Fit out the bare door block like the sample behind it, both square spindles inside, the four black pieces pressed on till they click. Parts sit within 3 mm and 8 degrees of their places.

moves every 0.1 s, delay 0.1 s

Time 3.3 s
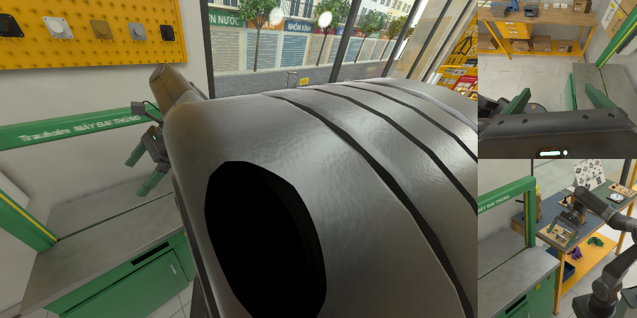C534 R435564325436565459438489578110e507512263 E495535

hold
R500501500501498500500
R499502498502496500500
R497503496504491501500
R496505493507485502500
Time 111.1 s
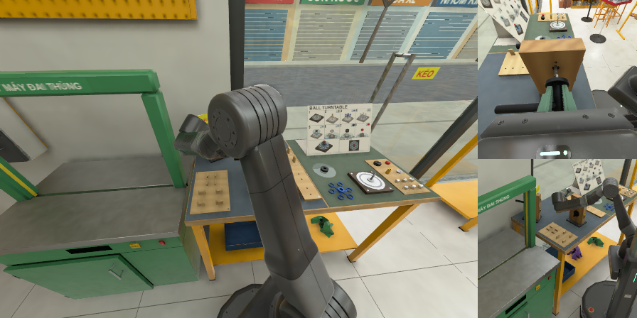C537 R505599385579561504510494401018e504525313 E547538

hold
hold
R505498500
R509498500
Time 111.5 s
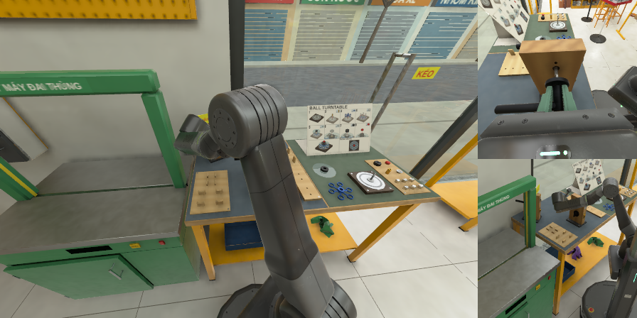C537 R506599386579561504510494401018e504525313 E547538

R511499500
R510500500
R509501501
R509501501
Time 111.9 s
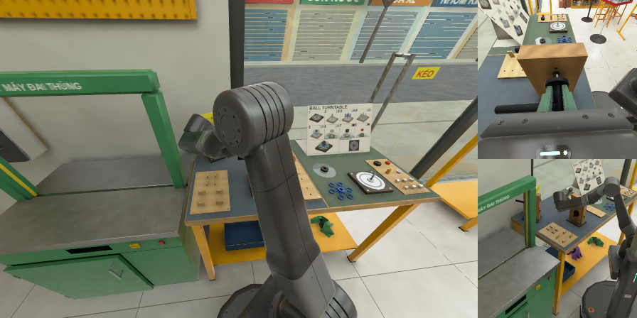C537 R510599386579561504510494401018e506524312 E547538

R508500500
R507498500
R506497500
R505498500
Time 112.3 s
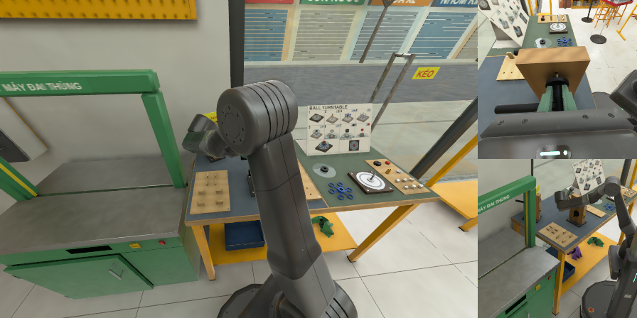C537 R513599386579561504510494401018e508523312 E547538

R504500500
R504500500
R506500499
R508500499
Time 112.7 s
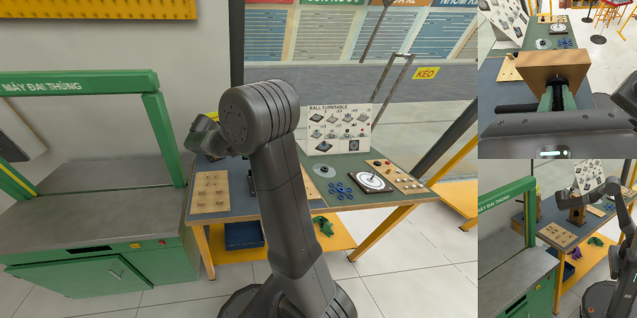C537 R515599386579561504510494401018e508523312 E547538

R510500500
R512501500
R512502500
hold
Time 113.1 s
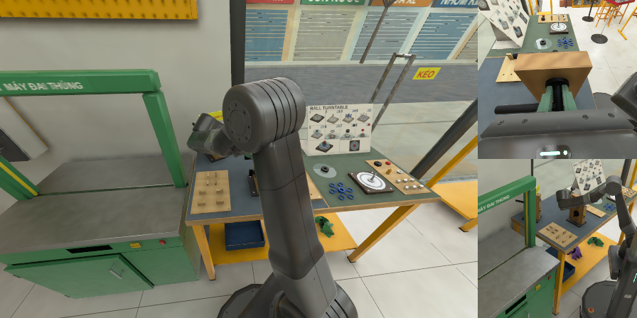C537 R517599387578562505511494401018e511522312 E547538

R511502500
hold
R509502500
R505501499500500500500
R500500499500500500516
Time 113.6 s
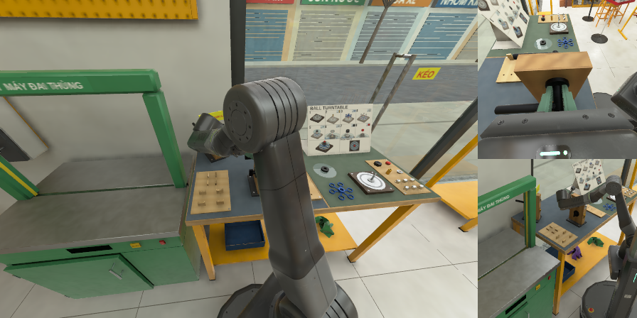C537 R517599387578562505511494401018e511522312 E547538

R500500499
hold
R501500499
hold
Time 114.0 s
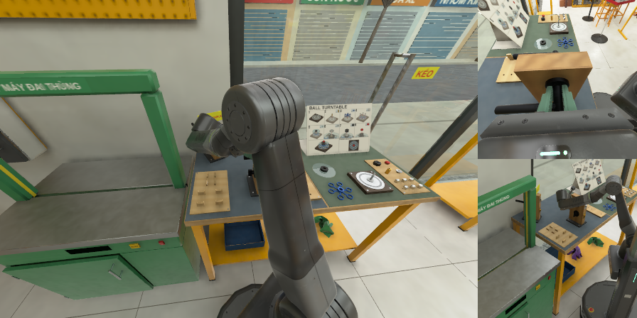C537 R516599386578562505511494401034e509522312 E547538

hold
hold
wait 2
R497497499
R493494499
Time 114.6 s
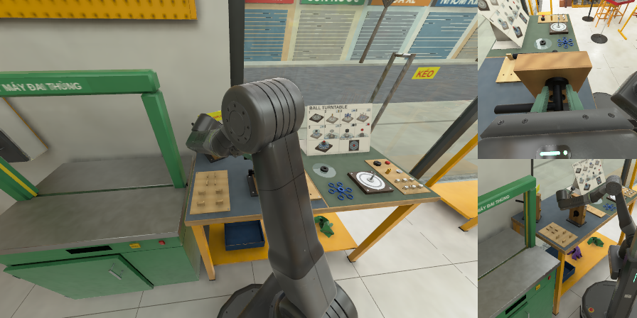C537 R516599386578562505511494401034e509523312 E547538

R487489498500499501500
R483484496501499501536
R482480490502498504500
R485479483503496507500
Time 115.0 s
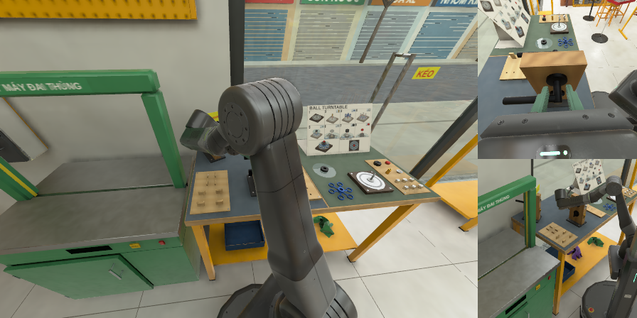C537 R509594385577563506512495401034e508521308 E547538

R490480476505494510500
R494483474505493511500
R497487479504494509500
R499492487502496506500
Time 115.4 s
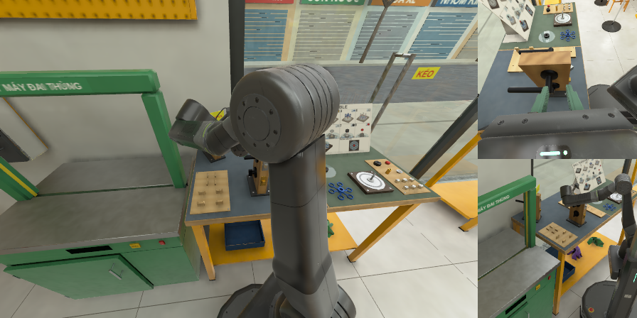C537 R505586376566573518521504402047e517514294 E547538

R500497494
R501499498
hold
hold
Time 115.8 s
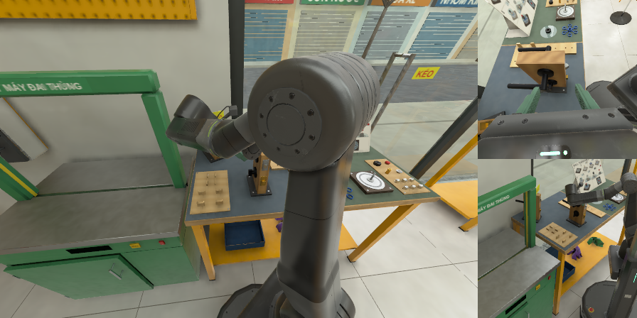C537 R504584373564575520523506403070e519513292 E547538

hold
hold
hold
hold
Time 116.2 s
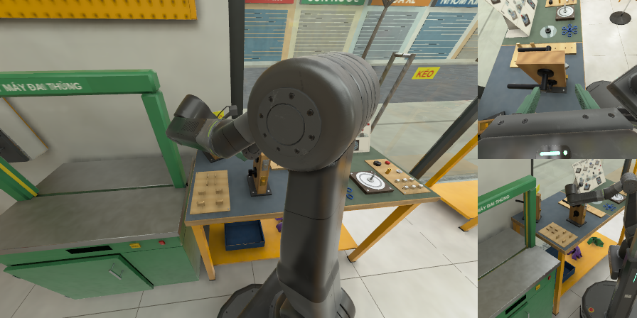C537 R504584373564575520523506403070e519513292 E547538

hold
hold
hold
hold
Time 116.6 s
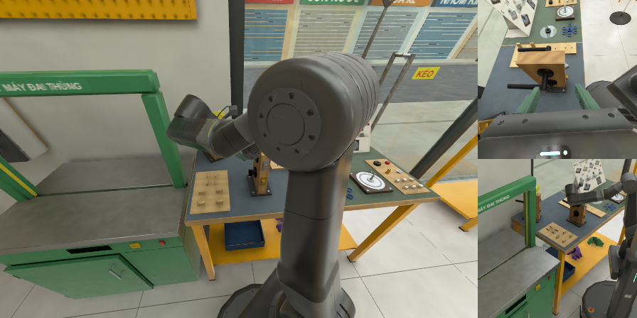C537 R504584373564575520523506403070e519513292 E547538

done
